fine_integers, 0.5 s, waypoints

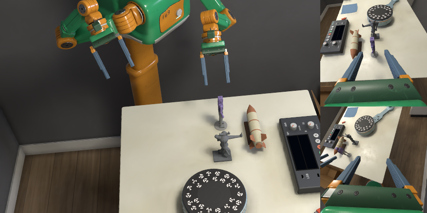R 200 -342 280, 66 -17 -73, -50 -83 -26, 80. L 414 -95 160, 55 -53 -64, -70 -72 -1, 66. Camera 1197 -1054 1353, -52 45 -72, 73 68 -10
20037,-34210,27982,-27282,9079,-11261,8000,41431,-9463,15974,24035,-9778,11274,6574

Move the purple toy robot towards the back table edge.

20035,-34210,27981,-27284,9075,-11280,8000,43778,-11602,13510,24183,-9499,11409,4965
